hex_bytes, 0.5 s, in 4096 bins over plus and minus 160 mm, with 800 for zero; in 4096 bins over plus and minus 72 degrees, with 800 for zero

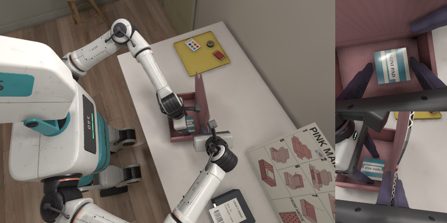R 123 755 234, -6 79 61, 99 0 10, 2. L 55 845 279, 25 97 2, 10 0 -100, 90. Base. Camera 863, -4 93 38, 100 4 0

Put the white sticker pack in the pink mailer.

800800800800800800FFE91F6254047E882E84A5EE800800800
